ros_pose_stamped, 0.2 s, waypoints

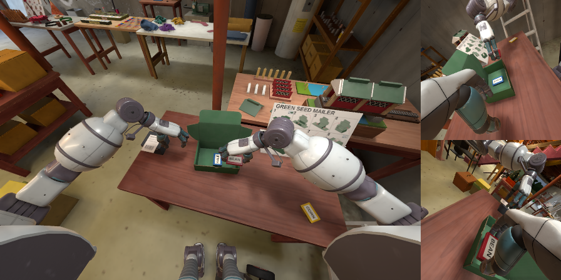R 438 -115 157, 10 -2 -99, 16 99 0, 72, tips 22 12 153, 30 104 155, 6 105 155. L 510 177 173, 0 0 -100, -16 99 0, 58, tips 21 -19 153, 30 -97 155, 6 -97 154. Base. Head 0 54. Camera 123 0 744, 59 0 -81, 0 -100 0
right_pose: {position: {x: 0.4380, y: -0.1151, z: 0.1573}, orientation: {x: 0.079, y: 0.996, z: -0.004, w: 0.053}}
right_gripper: {position: 0.0715}
right_thumb: {thumb_x: 0.0221, thumb_y: 0.0123, thumb_z: 0.1533}
right_index: {index_x: 0.0298, index_y: 0.1039, index_z: 0.1546}
right_middle: {middle_x: 0.0061, middle_y: 0.1046, middle_z: 0.1546}
left_pose: {position: {x: 0.5096, y: 0.1768, z: 0.1726}, orientation: {x: 0.080, y: -0.997, z: -0.002, w: 0.001}}
left_gripper: {position: 0.0581}
left_thumb: {thumb_x: 0.0214, thumb_y: -0.0188, thumb_z: 0.1535}
left_index: {index_x: 0.0297, index_y: -0.0973, index_z: 0.1549}
left_middle: {middle_x: 0.0057, middle_y: -0.0974, middle_z: 0.1543}
base: {forward: 0.0000, left: 0.0000, turn_left: 0.000}
head: {pan: 0.000, tilt: 0.942}

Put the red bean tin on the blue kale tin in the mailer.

right_pose: {position: {x: 0.4732, y: -0.0814, z: 0.1498}, orientation: {x: 0.079, y: 0.995, z: -0.003, w: 0.055}}
right_gripper: {position: 0.0570}
right_thumb: {thumb_x: 0.0243, thumb_y: 0.0503, thumb_z: 0.1463}
right_index: {index_x: 0.0300, index_y: 0.0798, index_z: 0.1516}
right_middle: {middle_x: 0.0065, middle_y: 0.0924, middle_z: 0.1526}
left_pose: {position: {x: 0.5091, y: 0.1768, z: 0.1728}, orientation: {x: 0.080, y: -0.997, z: -0.001, w: 0.001}}
left_gripper: {position: 0.0579}
left_thumb: {thumb_x: 0.0216, thumb_y: -0.0192, thumb_z: 0.1537}
left_middle: {middle_x: 0.0056, middle_y: -0.0975, middle_z: 0.1543}
base: {forward: 0.0000, left: 0.0001, turn_left: 0.000}
